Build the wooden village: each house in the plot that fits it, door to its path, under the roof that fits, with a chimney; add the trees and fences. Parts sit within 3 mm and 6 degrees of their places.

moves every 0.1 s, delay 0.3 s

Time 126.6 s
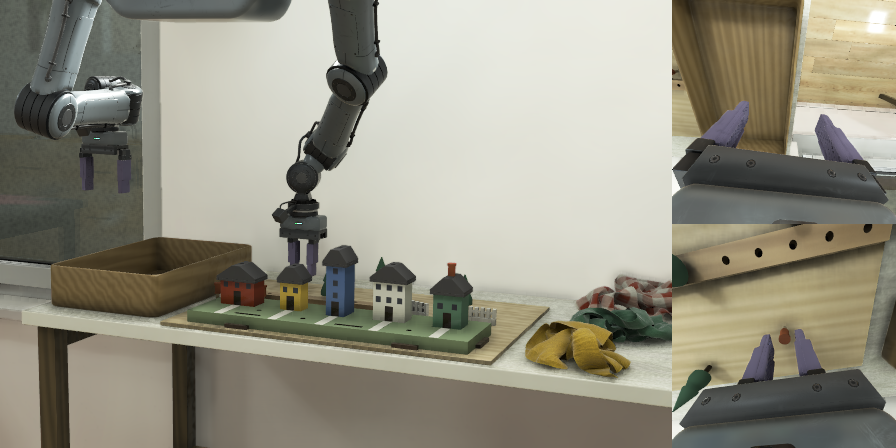C508 R486616844500600500409500540031e513504786 L376571855500600499414500550094e364523776

hold
hold
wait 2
R500490499
R501477498e528500496
R506467491
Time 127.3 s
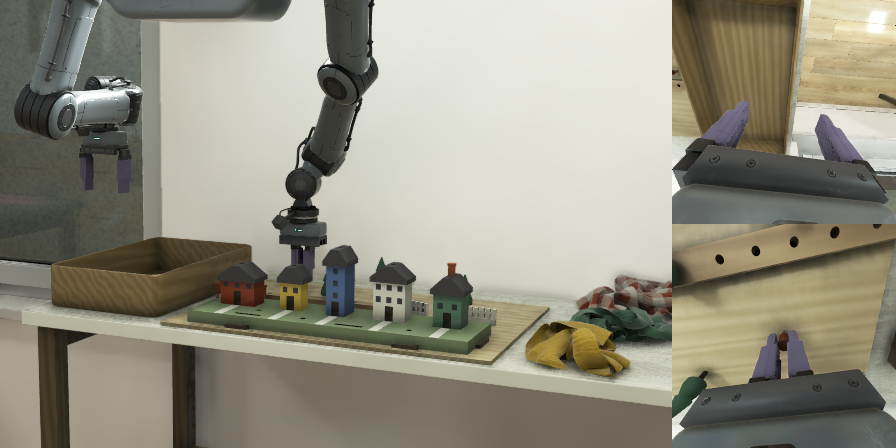C508 R486619844500600500409500540015e508504787 L376571855500600499414500550094e364523776

R509462484499501500500
R515464474
R519468467499501500500
R522475461500502500500
R523481458500504500500
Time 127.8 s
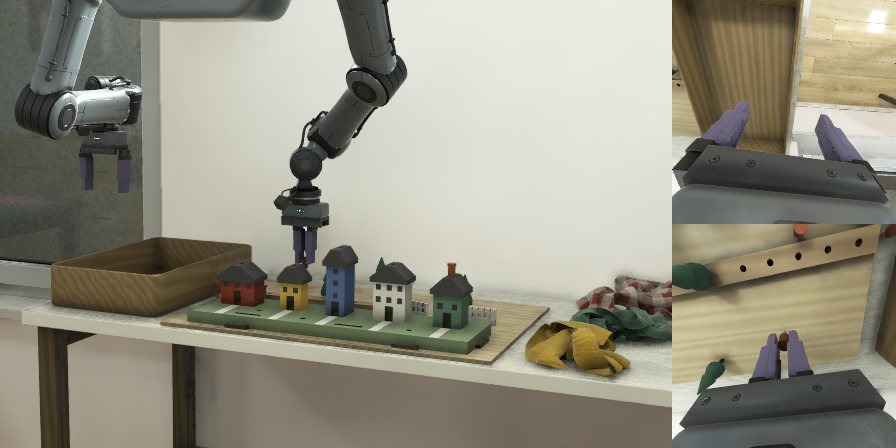C508 R488606840500600500409500541015e524505781 L376571856500600499414500550094e364523776

R524485456499505500500e534500465
R524488455499506500500e532498465
R525490454499508500500e530497461
R525491454499510500500e528494459
R525490456500513500500e527491459
